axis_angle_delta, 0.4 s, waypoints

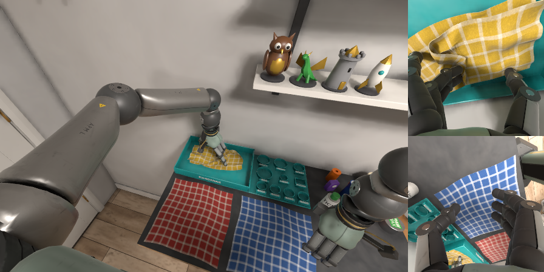R 373 -226 118, -3 0 -100, -93 37 2, 54, tips 0 -37 145, 23 35 147, 0 35 147, -23 35 147. L 668 160 24, 14 -1 -99, 32 95 3, 74, tips 0 61 147, 23 -89 138, 0 -31 145, -23 -33 147. Base. Camera 134 24 650, 69 22 -69, 31 -95 0

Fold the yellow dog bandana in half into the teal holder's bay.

right position: 0.0 0.0 0.0; gripper: 5.5; thumb: 0.0 0.0 0.0; index: 0.0 0.0 0.0; middle: 0.0 0.1 0.0; ring: 0.0 0.0 0.0
left position: -0.4 0.1 -0.3; rotation: 0.05 0.02 1.00 6.1; gripper: 8.1; thumb: 0.0 0.6 0.0; index: 0.0 0.0 0.0; middle: 0.0 -0.2 0.1; ring: 0.0 0.0 0.0
base: 0.0 0.0 0.0
